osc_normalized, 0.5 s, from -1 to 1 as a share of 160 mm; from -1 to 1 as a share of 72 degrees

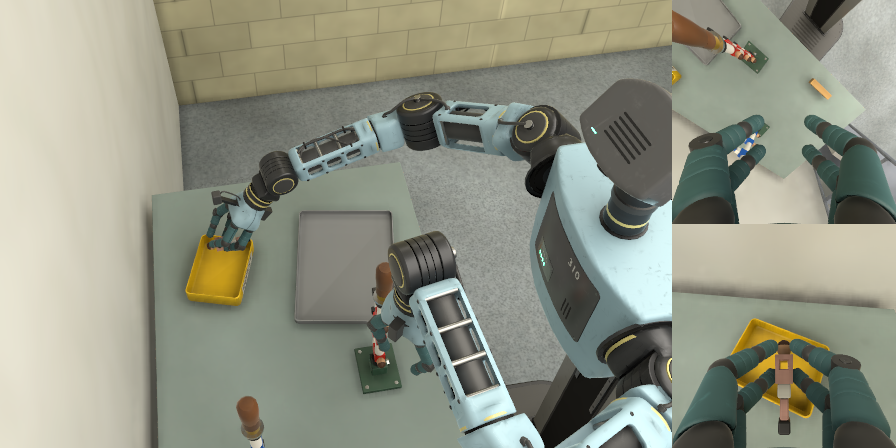R 667 -391 111, 64 7 -77, 11 -99 0, 11, tips 18 -14 130, 19 14 131, -19 14 131, -19 -14 131. L 385 84 419, 1 0 -100, -64 77 0, 41, tips 19 29 131, 19 -28 131, -19 -28 131, -19 29 131. Base. Camera 566 577 1403, -9 -60 -80, -99 17 -1

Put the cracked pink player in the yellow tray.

[0.000, 0.000, 0.000, 0.000, 0.000, 0.000, 0.79, 0.000, 0.000, 0.000, 0.000, 0.000, 0.000, 0.000, 0.000, 0.000, 0.000, 0.000, 0.000, 0.000, 0.000, 0.000, 0.000, 0.000, 0.000, 0.26, 0.000, 0.000, 0.000, 0.000, 0.000, 0.000, 0.000, 0.000, 0.000, 0.000, 0.000, 0.000, 0.042, 0.015, 0.000]
